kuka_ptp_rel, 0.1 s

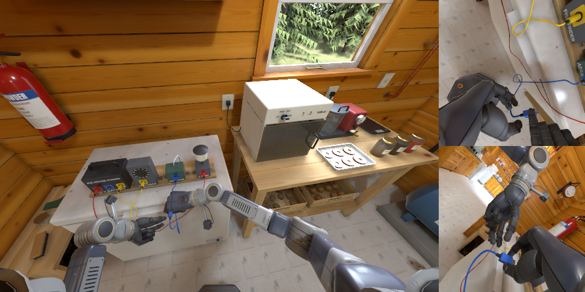R joints 5 39 -71 67 96 -38 -82, 408 207 101, 12 49 -86, -20 87 46, 5, tips 15 33 124, 16 59 125, 7 45 63, -10 43 56, -22 42 51. L joints -44 -24 60 114 43 -84 104, 367 234 103, 46 -77 -45, 5 -48 88, 27, tips 15 -26 124, 24 -67 126, 6 -68 126, -10 -40 66, -22 -39 59. Torso joints 720. Base. Head 0 42. Camera 116 1 738, 74 0 -67, 0 -100 0

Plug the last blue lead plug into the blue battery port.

R: PTP_REL {A1 -0.29, A2 0.12, A3 0.10, A4 -0.27, A5 0.10, A6 0.06, A7 -0.02}
R: GRIP(0.0)
L: PTP_REL {A1 -0.12, A2 0.13, A3 0.32, A4 -0.22, A5 0.08, A6 -0.10, A7 -0.22}
L: GRIP(26.5)
SET_base({forward 1.2, left 3.9, turn_left -0.12})
